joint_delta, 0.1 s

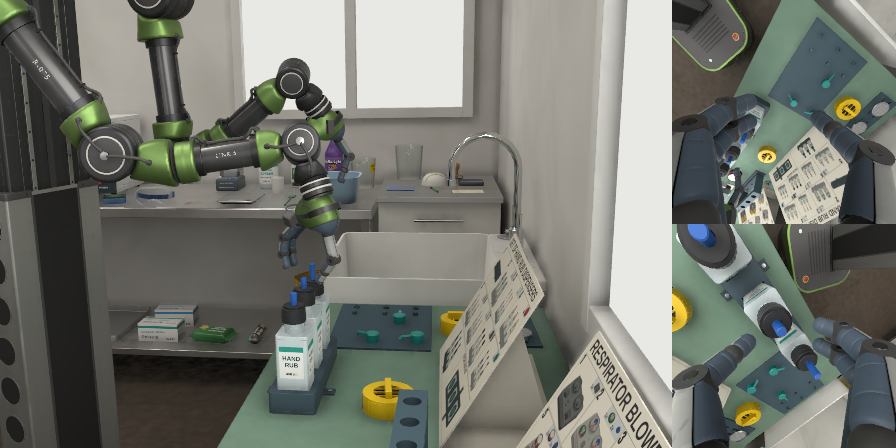R joints -32 26 71 -15 -80 -141, 544 70 230, -29 3 -96, -95 11 29, 57, tips 0 -38 145, 12 37 146, -12 37 147. L joints 14 -3 132 -23 -94 -152, 428 349 360, 0 0 -100, 64 77 0, 54, tips 0 36 145, 12 -35 146, -12 -35 146. Torso joints 836. Base. Camera 1266 -1051 592, -49 85 -20, 87 50 -2

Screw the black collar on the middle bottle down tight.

R504495492511525472501t500500500i500499499m500500500 L500500500500500500501t500500500i500500500m500499500 B500500500
